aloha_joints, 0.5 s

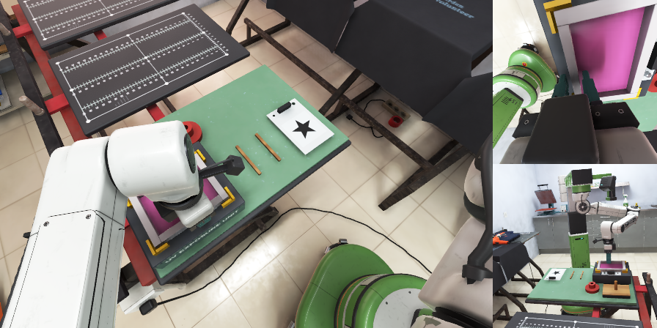R joints -82 79 104 126 -73 -86 -116, 623 98 95, 0 0 -100, 94 -34 -1, 29. Torso joints 438. Base. Head -56 63. Camera 477 143 538, 25 -38 -89, -83 -55 0
[-1.427, 1.372, 1.814, 2.197, -1.267, -1.501, -2.033, 0.31, 0.438, 0.000, 0.000, 0.000, -0.983, 1.099]

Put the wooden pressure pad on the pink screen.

[-1.231, 1.402, 1.699, 1.985, -1.366, -1.529, -1.997, 0.41, 0.438, 0.000, 0.000, 0.000, -0.983, 1.098]
